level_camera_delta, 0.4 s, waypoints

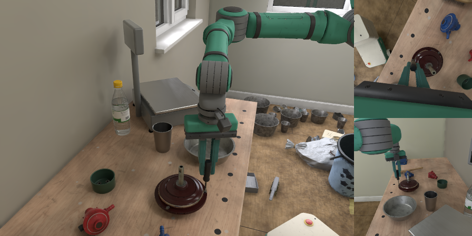R 87 510 601, 0 100 0, -100 0 -9, 17. Camera 637, 0 50 87, 100 -1 0

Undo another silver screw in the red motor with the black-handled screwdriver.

R502500500500399499491
